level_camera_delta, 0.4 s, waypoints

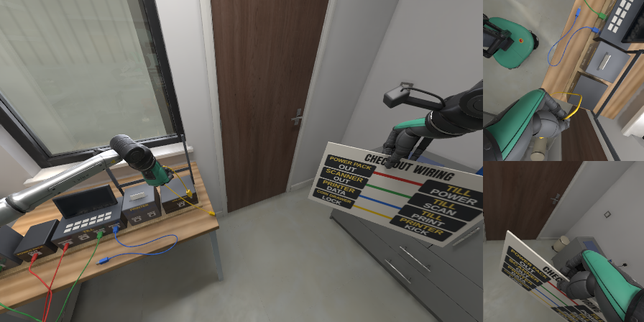R 373 239 330, 0 100 1, 40 -1 91, 0, tips 14 41 124, 22 54 125, 4 53 125, -13 52 121, -27 52 108. L -297 389 485, 4 41 91, 1 -91 41, 0, tips 13 -42 124, 18 -50 125, 3 -45 123, -9 -31 80, -18 -32 72. Base. Head 0 36. Camera 1529, 0 58 81, 100 0 0

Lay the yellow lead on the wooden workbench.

R500500500t501531485i497480490m501491495r501497499l500500500 L462541482493494500500t504477490i501514494m502507496r500501499l501500501
